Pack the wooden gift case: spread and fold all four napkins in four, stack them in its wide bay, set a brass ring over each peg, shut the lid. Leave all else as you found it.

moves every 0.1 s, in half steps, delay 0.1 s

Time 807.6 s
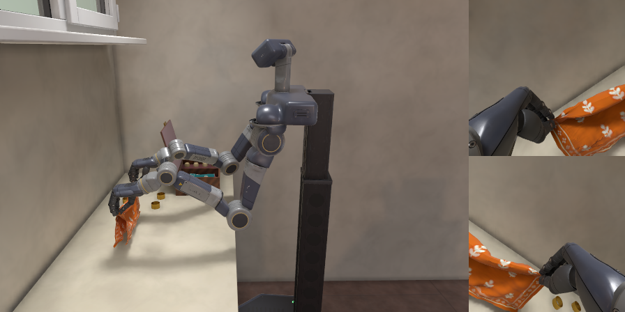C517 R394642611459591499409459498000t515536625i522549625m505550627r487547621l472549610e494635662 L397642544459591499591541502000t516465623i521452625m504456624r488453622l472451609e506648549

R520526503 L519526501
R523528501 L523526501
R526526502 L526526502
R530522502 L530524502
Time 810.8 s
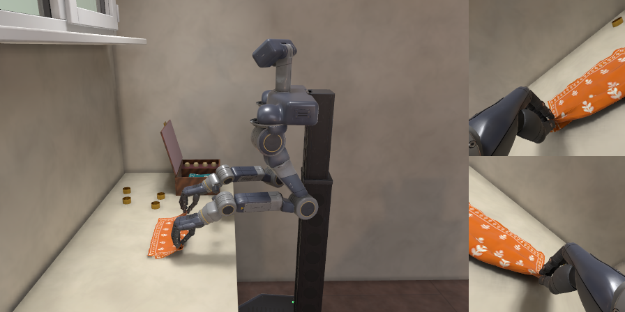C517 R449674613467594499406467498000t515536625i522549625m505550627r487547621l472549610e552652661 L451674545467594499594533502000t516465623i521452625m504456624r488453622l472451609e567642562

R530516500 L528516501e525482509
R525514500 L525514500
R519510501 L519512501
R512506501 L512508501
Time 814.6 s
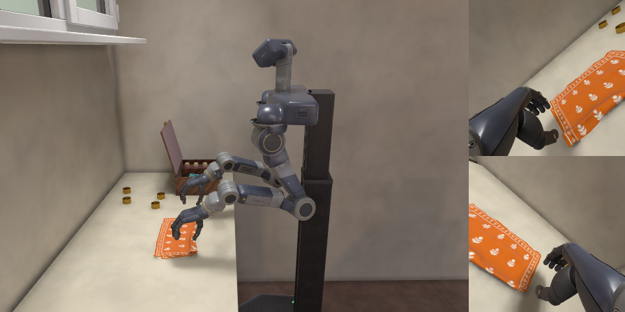C517 R452664617481598498403481487044t515517624i521576626m504576625r487577621l473579609e547652661 L457664543481598501598519492044t515483624i521424625m504424625r488423622l472421609e560646561

R480480506501482493500 L497482499499520494500
R480486504502480495500 L500486500500520496500
R481490503501480497500 L500490500500520496500
R483494502499482498500 L497492499501518497500
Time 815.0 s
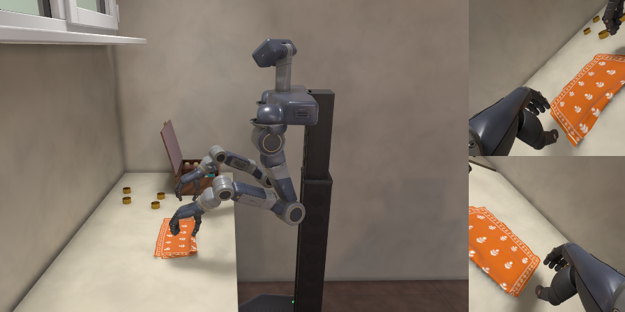C517 R447661618486599496405485471044t515517624i521576626m504576625r487577621l473579609e538652662 L456661543486599503596514476044t515483624i521424625m504424625r488423622l472421609e551649559

R485494501499484498500 L497494499499514498500
R489496501500488500500 L499498498500510500500
R494498501500494500500 L500500500500508500500
R498500501500496500500
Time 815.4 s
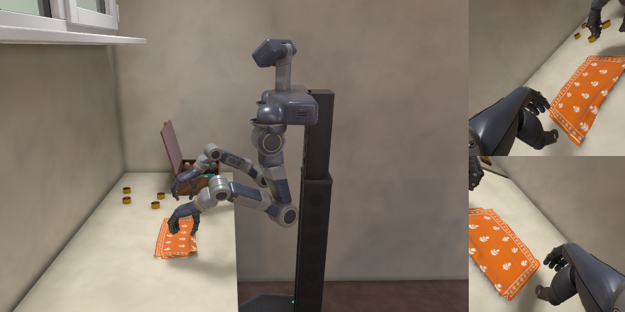C517 R445660618487599495408486464044t515517624i521576626m504576625r487577621l473579609e535652663 L456661543487599504594514469044t515483624i521424625m504424625r488423622l472421609e546651559

L503498501500502500500
hold
R502498499
Rt500496500i500503500m500503500r500504500l500504500 Lt500504500i500496500m500496500r500496500l500497500
R498498496500496500500t500488500i500512500m500512500r500512500l500512500 L502498504500504500500t500508500i500492500m500492500r500492500l501495500
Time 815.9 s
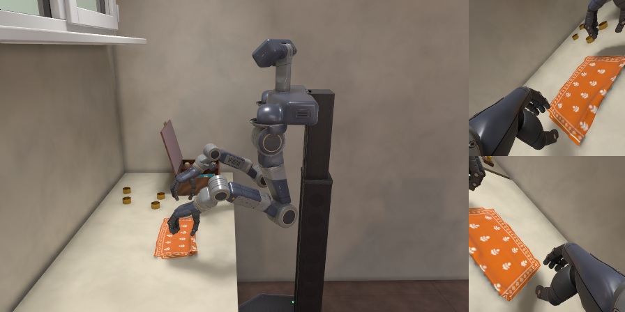C517 R445660618487599495408486463044t515517624i521576626m504577625r487577621l473579609e534652663 L456660543487599504594514468044t515483624i521424625m504424625r488423622l472421609e546651559

R496500493500492500500t500487500i500512500m500512500r500513500l500512499 L501498506500508500500
R492500489502488499500r500509500e475496513 L503500510499514498500l500496500
R490500485501482497500t500496500 L504500512498518496500l500497500
R486498482501476497500i500501500 L501500515499522498500
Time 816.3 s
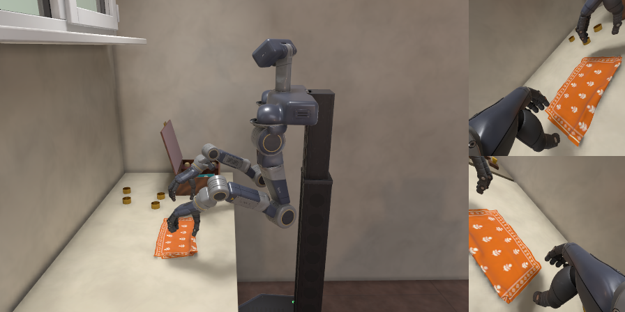C517 R443661616488599495411487457069t515505624i521588626m504588625r487590621l473589609e529651665 L456660544488599505591513461059t515490624i521416625m504416625r488416622l473415609e543651558

R485500476501474497500 L503500519499524498500
R484500474501474497500 L504498520498526496500
R486500474501474497500 L504500520498526496500
R486500474502472499500 L502500521499526498500
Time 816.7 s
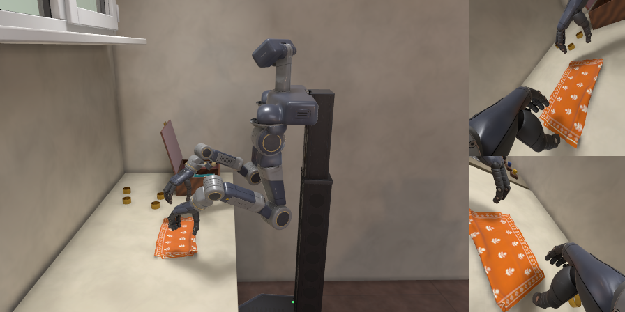C517 R440661611492599493421490440070t515504624i521589626m504589625r487590621l473588609e520649667 L456661548491599506583510445060t515491624i521416625m504416625r488415622l473413609e538652557

R488500473502472499500 L503500523499526498500
R489500472501474497500 L503500523498526496500
R489500472502474499500 L503500523496526497500
R491500471502472499500 L504500525497526499500
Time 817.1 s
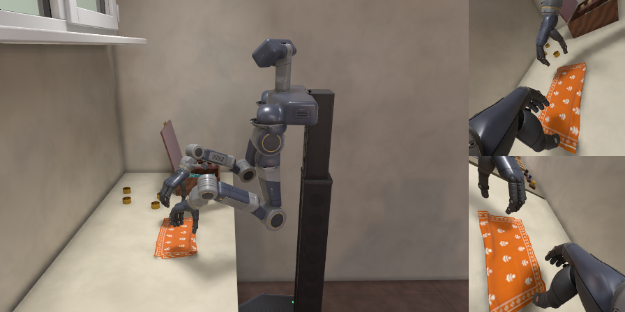C517 R436661604495600494437492423070t515504624i521589626m504589625r487590621l473588609e511645668 L457661554495600505568507428060t515491624i521416625m504416625r488415622l473414609e533652556

R493500470502472499500 L503502526499526498500
R494500472502474499500 L503502526499524498500
R493502470502474499500 L503502526497524499500
R493502470504474498500 L503502528497526499500
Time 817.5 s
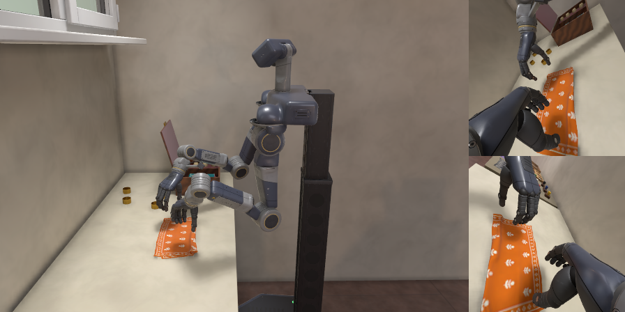C517 R435661598497600495452494413070t515504624i521589626m504589625r487590621l473588609e502641667 L457662559497600505556506417060t515491624i521416625m504416625r488415622l473414609e529652555

R496504468502474499500 L503504528499526498500
R496508468502474499500 L503508528497524499500
R495512466502472499500 L504512529497524499500
R496516463503472501500 L504516532497524499500
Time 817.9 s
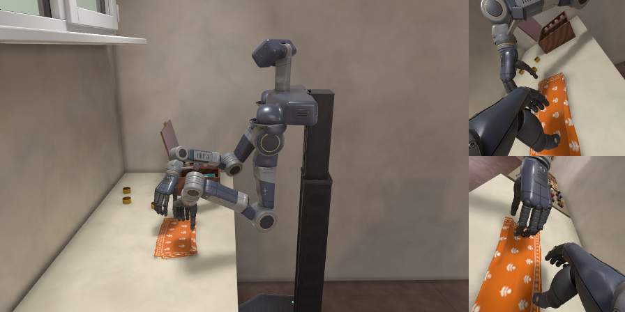C517 R433663591499600497470496405070t515504624i521589626m504589625r487590621l473588609e494636664 L457663565498600503539504408060t515491624i521416625m504416625r488415622l473414609e527652555

R498520462503474501500 L502520533497524499500
R501524463502474499500 L502524533497524499500
R500526466502474499500 L504526532497524499500
R501528468501476502500 L503528530500522500500
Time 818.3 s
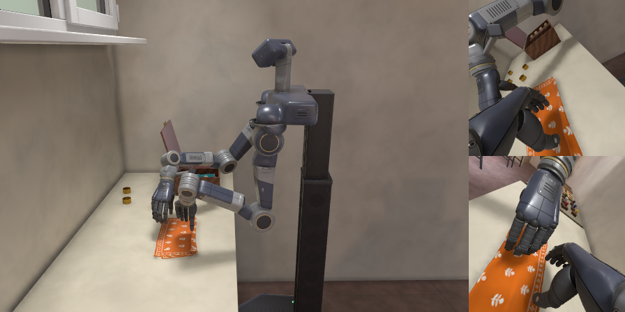C517 R433668583500600499491499400070t515504624i521589626m504589625r487590621l473588609e489630658 L457668572500600501521501402060t515491624i521416625m504416625r488415622l473414609e525652555

R501528472500480500500 L503530526500520500500
R503526480500484500500 L501528520500516500500
R502522487498490501500 L501522515500510500500
R503512494498496501500 L502512508501504502500
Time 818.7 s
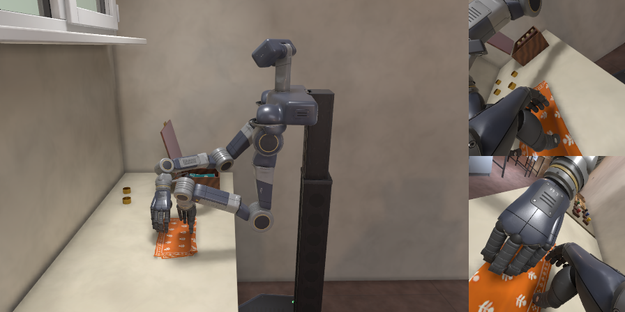C517 R433674577500600499505499400070t515504624i521589626m504589625r487590621l473588609e486628652 L457675577500600501507501400060t515491624i521416625m504416625r488415622l473414609e525652555

R502502499
L503498501500500500500
hold
hold
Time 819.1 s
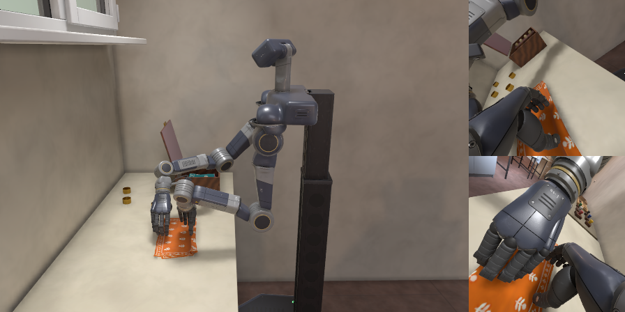C517 R432675576500600499506499400070t515504624i521589626m504589625r487590621l473588609e486628652 L457675577500600501506501400060t515491624i521416625m504416625r488415622l473414609e525652555

R501502502 L501502502
R502504504 L501504502
R504506503 L501508502
R504510503 L501510502
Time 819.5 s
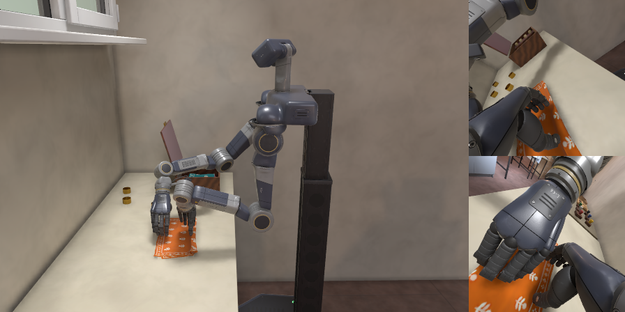C517 R432676577500600499506499400070t515504624i521589626m504589625r487590621l473588609e487628652 L457676577500600501506501400060t515491624i521416625m504416625r488415622l473414609e526652555

R503514501 L501512502
R501514502 L501514502
R501514502 L501516502
R503514501 L501516502
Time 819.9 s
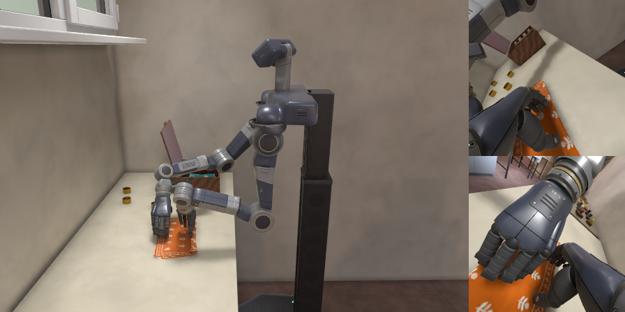C517 R432680577500600499506499400070t515504624i521589626m504589625r487590621l473588609e487628652 L457680578500600501506501400060t515491624i521416625m504416625r488415622l473414609e527652555

R503514501 L500512500
R502512504 L502510499
R501508502 L503508501
R503506501 L501506502
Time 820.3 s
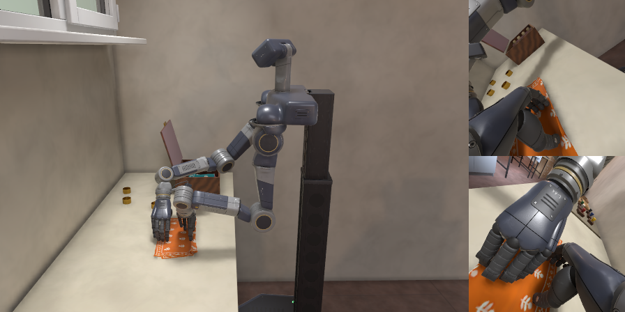C517 R432682577500600498506498400070t515504624i521589626m504589625r487590621l473588609e487629651 L457682577500600501506501400060t515491624i521416625m504416625r488415622l473414609e527652555

hold
Rm500501500 Lm500499500
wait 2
Rt500505500i500496500m500495500r500495500l499498500 Lt500494500i500505500m500505500r500505500l500504500
Rl499498500
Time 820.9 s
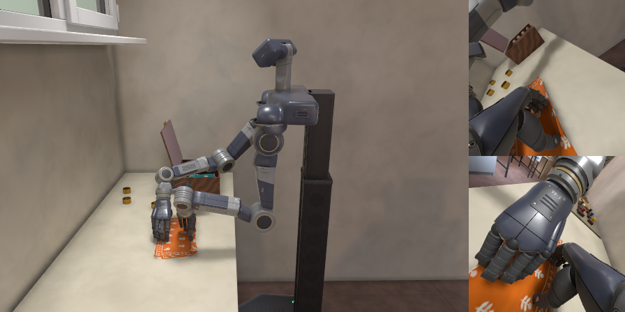C517 R432682577500600499506499400070t515504624i521589626m504589625r487590621l473588609e487629651 L457682578500600501506501400060t515491624i521416625m504416625r488415622l473414609e527652555

Ri500496500r500495500 Li500505500r500505500l500504500
Rt500506500i500496500m500495500r500495500l499502499 Lt500494500i500505500m500505500r500505500l500503500
Ri500496500m500495500r500495500l499503498 Li500505500m500505500r500505500l500504500
Rt500506500i500496500m500495500r500495500l499505498 Li500505500m500505500r500505500
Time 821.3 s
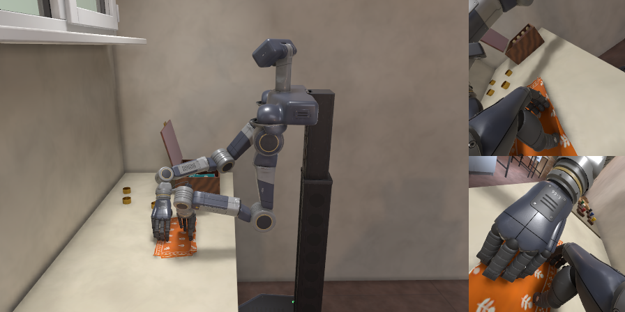C517 R432682577500600499506499400063t515506624i521584626m504584625r487583621l473583611e487629651 L457682578500600501506501400052t515488624i521421625m504422625r488422622l473419609e527652555

Rt500506500i500495500m500495500r500495500l499508498 Lt500495500i500505500m500505500r500505500l500503500
Rt500506500i500495500m500495500r500495500 Lt500495500i500505500m500505500r500505500l500504500
Rt500506500i500495500m500495500r500495500 Lt500495500i500505500m500505500r500506500
Rt500506500i500495500m500495500r500495500 Lt500495500i500505500m500505500r500506500l500504500
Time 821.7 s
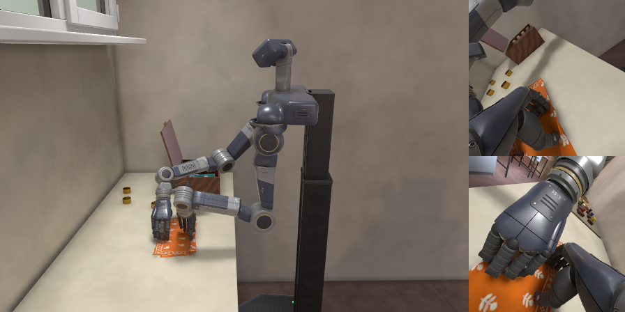C517 R432682577500600499506499400055t515508624i521579626m504578625r488577621l472589609e487629651 L457682578500600501506501400044t515486624i521426626m504428625r488428622l473424609e527652555

Rt500506500i500494499m500496500r500495500 Lt500494500i500506500m500505500r500506500l500504500
Rt501506500m500496500r500495500 Li500506500m500505500r500506500l500504500
Rt501506500i500495500m500496500r500495500 Lt500494500i500506500m500505500r500506500l500504500
Ri500496500m500496500r500495500 Lt500494500i500506500m500505500r500506500l500505500
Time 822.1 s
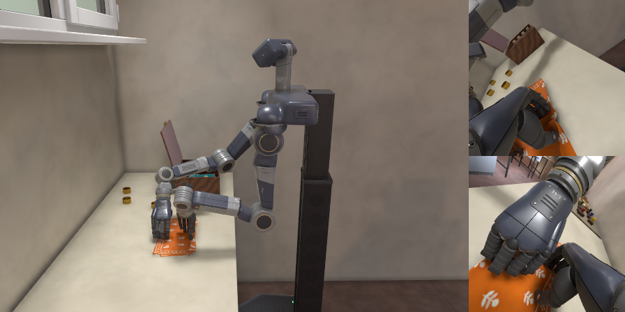C517 R432682577500600499506499400048t514510624i521573625m504573625r488571621l472590609e487629651 L457682578500600501506501400035t515482624i521431626m504434625r488436622l473428609e527652555

Rt500506500m500496500r500495500 Lt500494500i500507500m500505500r500506500l500505500
Rt500501500i500496500m500496500r500495500 Lt501494500i500507499m500505500r500506500l500505500
Ri500496500m500496500r500495500 Lt501494500i500508499m500505500r500506500l500505500
Ri500496500m500496500r500495500 Lt501494500i500507499m500505500r500506500l500506500
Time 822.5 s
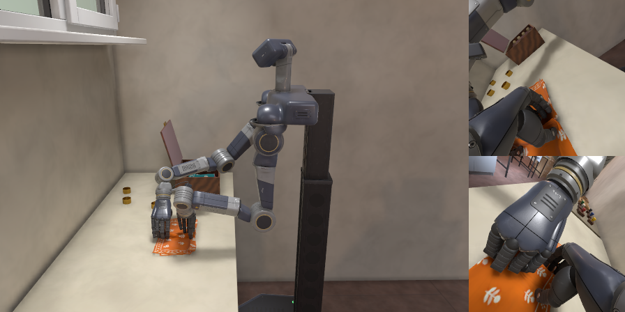C517 R432682577500600499506499400042t515512624i521569625m504569625r488565621l472590609e487629651 L457682578500600501506501400024t515477625i521437626m504440625r488443622l473434610e527652555

Ri500496500m500496500r500495500 Lt500493500i500505500m500505500r500506499l500506500
Ri500496500m500496500r500495500 L503506501t500493500i500505500m500505500r500506499l500506500
Ri500496500m500496500r500495500 Lt500492500i500505500m500506500r500506499l500506500
Ri500496500m500496500r500495500 Lt501491500i500506500m500506500r500504500l500506500
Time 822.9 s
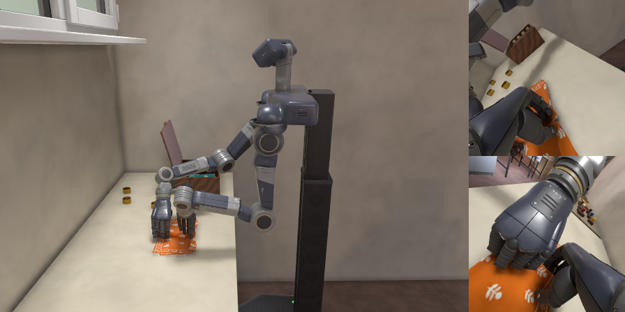C517 R432682577500600499506499400038t515511624i521565625m504564625r488559622l472590609e487629651 L457682578500600501506501400014t514473625i521444626m504445626r488450621l472442610e527652555

Ri500495500m500496500r500495500 Lt501491499i500505500m500506499l500506500
Ri500495500m500496500r500495500 Lt501496499i500506499m500506499l500506500
Ri500495500m500496500r500495500 Li500506499m500502499l500505500
Ri500495500m500496500r500495500 Lt502482495i499507497m500504498
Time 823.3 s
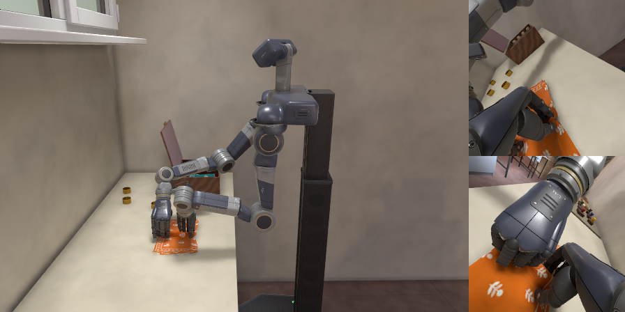C517 R432682577500600498506498400033t515511624i521560625m504559625r488553622l472590609e487629651 L457682578500600501506501400004t514469625i521450625m504450626r488453622l472449610e527652555

Ri500494500m500495500r500495500 Lt504467487i499513494m501507496
Ri500494499m500495500 Lt506456478i498519490m501511494
Ri500493499m500495500
Ri500494499m500495500
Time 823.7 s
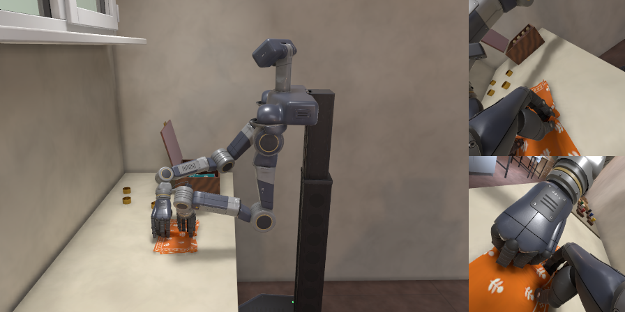C517 R432682576500600498506498400026t515512624i521554625m504554625r488547622l472590609e487629651 L457682578499600501506501400000t515464624i523450625m504449625r488453621l472451610e527652555

Rm500495500 Li497522489m501512493
Ri500496499m500495500 Lt507460478m501513493
Rt500506500i500499500m500501500
Rt501521497i499493497m500498498l501499500 Li498523488
